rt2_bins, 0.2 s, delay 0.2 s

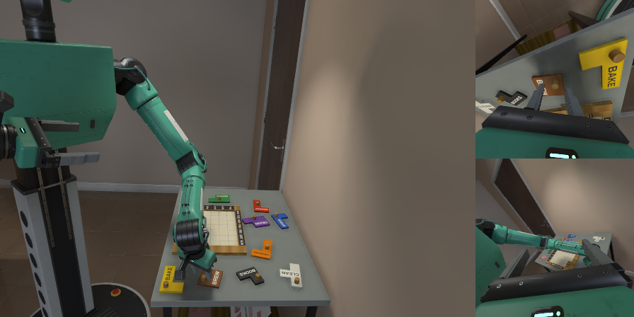R 411 -88 519, 11 98 -17, 94 -16 -30, 110. L 536 178 49, -5 35 -94, -99 -14 0, 42. Base. Camera 1020 -366 727, -54 77 -36, 80 60 7

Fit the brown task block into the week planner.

0 128 128 128 128 128 128 0 128 130 124 129 129 128 157 128 128 128
